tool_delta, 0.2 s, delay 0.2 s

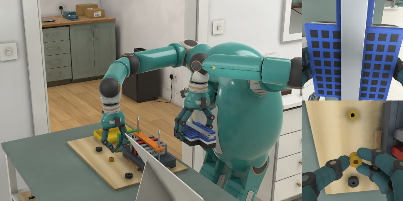R -132 707 1534, 6 100 3, 86 -7 51, 7, tips 0 -12 145, 12 14 146, -12 12 146. L 140 595 1408, -6 100 -2, 87 6 50, 95, tips 0 58 146, 12 -54 147, -12 -54 147. Base. Camera 797, 0 32 95, 100 0 0

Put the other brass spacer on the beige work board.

R499497563500500500493t500506497i500495498m500496498 L500500499500500500485t500487501i500509500m500510501
